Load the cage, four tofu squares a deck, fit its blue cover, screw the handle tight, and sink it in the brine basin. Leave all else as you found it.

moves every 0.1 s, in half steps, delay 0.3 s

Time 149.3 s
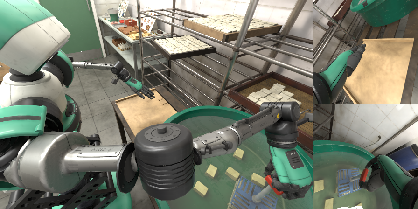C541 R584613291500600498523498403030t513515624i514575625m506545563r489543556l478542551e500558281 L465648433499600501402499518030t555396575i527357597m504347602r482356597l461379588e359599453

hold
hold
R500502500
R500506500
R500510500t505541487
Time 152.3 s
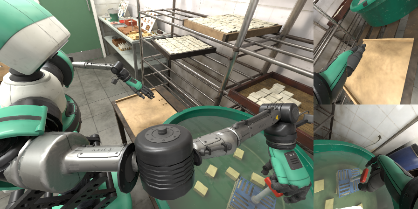C541 R585614291500600498523498403041t514508624i515585625m506543569r490540560l478541554e501559281 L465648433499600501402499518030t555396575i527357597m504347602r482356597l461379588e359599453

R498436500r500500502
R492420499t500498500i500502500r500500502
R476412489t500493500i500507500r500500502l501500501
R453416479t500488499i500512499r500500502e473448440
R425428464t500487498i500513498e461450405
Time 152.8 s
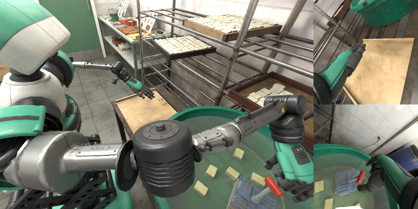C541 R585605290500600498523498403049t515503624i515590625m506544574r490540564l478540559e500556281 L465648433499600501402499518030t555396575i527357597m504347602r482356597l460379588e359599453

R403442453e450462387
R397454450
R406460458
R429470468t500499500
R451482479
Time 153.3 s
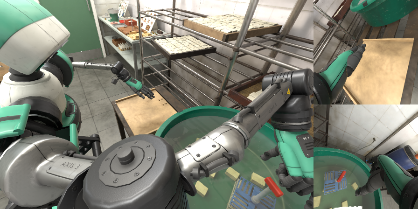C541 R568587283501600498523498403071t515489623i515605624m506544574r490540566l479540559e493545264 L465648433499600501402499518030t555396575i527357597m504347602r482356597l460379588e360599453

R476492489 Ll500500499
hold
Ll500500499
Ll499497496
hold
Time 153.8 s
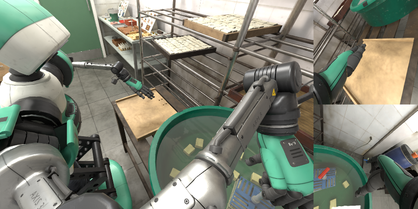C541 R555582277501600498523498403072t515487623i515606624m506544574r490540566l479540559e484546248 L465648433499600501402499518030t555396575i527357597m504347602r482356597l461380588e359599453

hold
hold
hold
hold
hold
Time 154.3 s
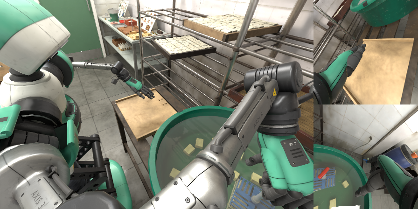C541 R555582277500600498523498403072t515487623i515606624m506544574r490540566l479540559e484546249 L465648433499600501402499518030t555396575i527357597m504347602r482356597l460380588e360599453

hold
hold
hold
hold
hold
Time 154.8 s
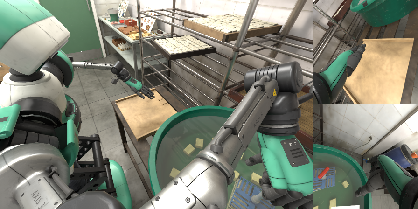C541 R555582277500600498523498403072t515487623i515606624m506544574r490540566l479540559e484546249 L465648433499600501402499518030t555396575i527357597m504347602r482356597l460379588e360599453

hold
hold
hold
hold
hold
